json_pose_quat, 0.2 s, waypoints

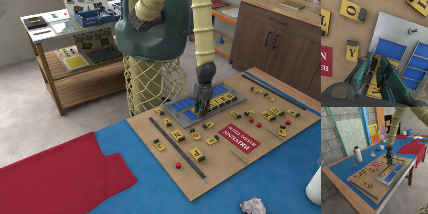R 605 -381 61, 1 1 -100, -96 29 -1, 22. Base. Camera 1056 -1213 845, -50 58 -64, 76 65 0
{"arm": {"position": [0.605, -0.381, 0.061], "rotation": [0.005, -0.597, 0.802, -0.001], "gripper": 0.022}, "base": [0.000, 0.000, 0.000]}

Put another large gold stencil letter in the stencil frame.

{"arm": {"position": [0.613, -0.458, 0.073], "rotation": [0.002, -0.597, 0.802, 0.000], "gripper": 0.025}, "base": [0.000, 0.000, -0.001]}
